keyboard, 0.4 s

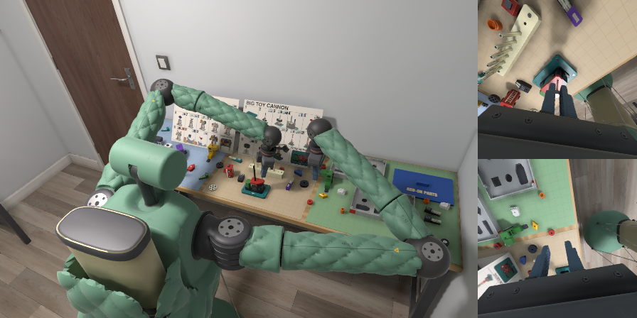R 224 848 931, 0 100 0, -44 0 -90, 30. L 16 947 1071, -21 98 1, 7 3 -100, 9. Camera 1058, -6 62 78, 99 10 0

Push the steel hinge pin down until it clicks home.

L> d1 r1 w1 k2 q1 j2 x9
